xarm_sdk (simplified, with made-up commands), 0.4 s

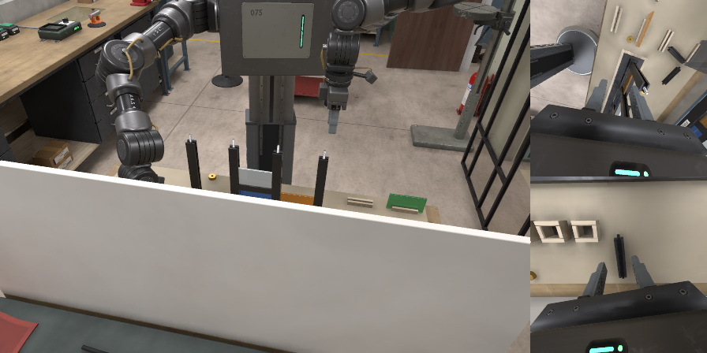R 626 -348 950, -1 0 -100, 2 100 0, 44. L 437 137 1184, 0 0 -100, 99 -13 0, 40. Base. Camera 1350 -84 1722, -79 3 -62, 3 100 1
right.set_servo_cartesian([626.2, -347.9, 949.9, -179.9, -0.4, 179.0])
right.set_gripper_position(341)
left.set_servo_cartesian([437.3, 136.7, 1184.1, 179.8, 0.1, 82.4])
left.set_gripper_position(312)
base.move(0.0, 0.0, 0.0)

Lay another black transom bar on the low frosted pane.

right.set_servo_cartesian([640.9, -346.0, 934.7, -180.2, -0.1, 173.0])
left.set_servo_cartesian([425.2, 242.3, 1184.0, 179.9, 0.2, 85.6])
